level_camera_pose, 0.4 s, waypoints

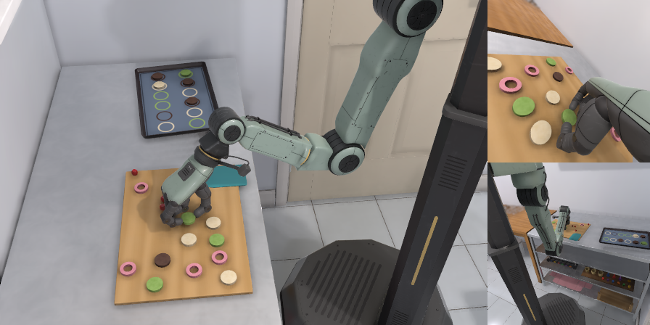R -136 978 883, -2 100 -1, -85 -2 -53, 18, tips 22 30 128, 23 80 130, 8 53 85, -14 49 76. Base. Camera 1796, 0 67 75, 100 0 0
R466744471498600499415498447018t500500500i500500500m500500500r500500500 B500500500

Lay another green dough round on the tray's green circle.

R463738481498600499414497449016t500501500i500499500
